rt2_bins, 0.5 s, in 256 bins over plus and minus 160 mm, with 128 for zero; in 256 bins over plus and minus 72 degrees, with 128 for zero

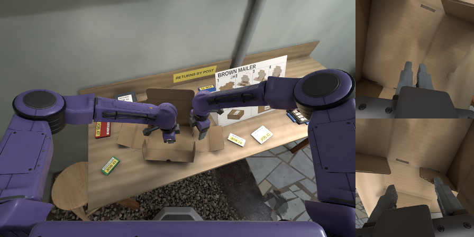R 508 -96 843, -2 1 -100, 91 41 -1, 69. L 463 33 840, 7 -5 -100, -99 -11 -6, 12. Base. Head 0 55. Camera 119 0 1498, 58 0 -82, 0 -100 0

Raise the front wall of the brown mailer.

0 128 128 128 128 128 128 66 57 100 127 99 118 204 255 128 128 128 128 128
